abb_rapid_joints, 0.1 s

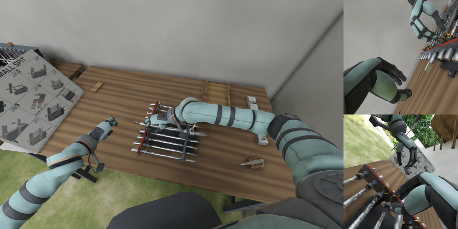R joints 45 48 -57 109 77 -40 1, 436 -33 111, 12 29 -95, 35 88 32, 18, tips 12 24 104, 17 55 106, 4 55 105. L joints 16 44 -34 124 17 -41 32, 466 124 136, 60 -16 -78, -57 61 -56, 18, tips 12 -24 104, 17 -54 105, 3 -55 105. Torso joints 291. Base. Camera 109 -20 613, 60 -17 -78, -25 -97 2
T_ROB_R: MoveAbsJ [45.4,48.0,-56.6,109.5,77.4,-39.7,1.0], vmax, fine, tool0;
T_ROB_R: g_MoveTo 18.4;
T_ROB_R: Set_thumb [12.4,24.0,104.4];
T_ROB_R: Set_index [17.3,54.7,105.8];
T_ROB_R: Set_middle [3.6,55.3,105.3];
T_ROB_L: MoveAbsJ [16.1,44.1,-34.3,123.5,16.9,-40.8,32.0], vmax, fine, tool0;
T_ROB_L: g_MoveTo 18.3;
T_ROB_L: Set_thumb [12.4,-23.8,104.0];
T_ROB_L: Set_index [17.4,-54.4,105.1];
T_ROB_L: Set_middle [3.2,-55.2,105.0];
Set_torso [290.6];
Set_base [0.0,0.0,0.0];

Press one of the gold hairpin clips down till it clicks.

T_ROB_R: MoveAbsJ [45.7,48.0,-57.0,108.8,78.7,-39.6,-0.2], vmax, fine, tool0;
T_ROB_R: g_MoveTo 18.0;
T_ROB_R: Set_thumb [12.4,23.9,104.4];
T_ROB_R: Set_middle [2.6,54.3,106.2];
T_ROB_L: Set_thumb [12.2,-23.7,104.0];
T_ROB_L: Set_index [17.4,-54.8,104.8];
T_ROB_L: Set_middle [3.2,-55.0,105.0];
